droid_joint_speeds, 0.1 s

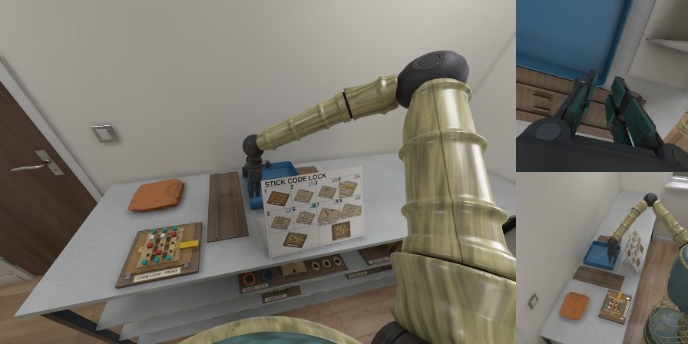R joints 128 34 41 111 -66 -57 -29, 696 -160 962, 1 2 -100, -100 8 0, 23. Torso joints 637. Base. Camera 134 -24 1500, 77 -21 -60, -27 -96 0

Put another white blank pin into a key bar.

[0.08, 0.34, -0.16, -0.10, -0.04, -0.11, -0.40, 0.79, -0.007, 0.000, 0.000, 0.00]
